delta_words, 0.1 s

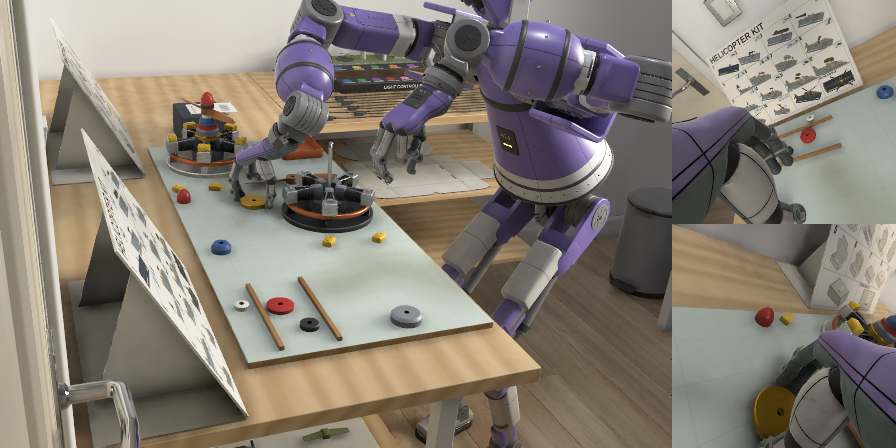R -131 649 1482, -1 100 0, -87 0 49, 55, tips 15 9 124, 24 79 125, 6 80 125, -10 40 66. L 127 461 1195, 0 100 0, 79 0 61, 40, tips 15 -19 124, 24 -74 125, 6 -74 125, -10 -40 66. Base. Camera 675, 2 43 90, 100 -6 0

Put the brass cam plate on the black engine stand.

R right 1 up 12 away 1 tipaway 0 close 2t499500500i500500500m500495500r500500500 L right 0t500501500i500500500m500500500r500500500 B500500500
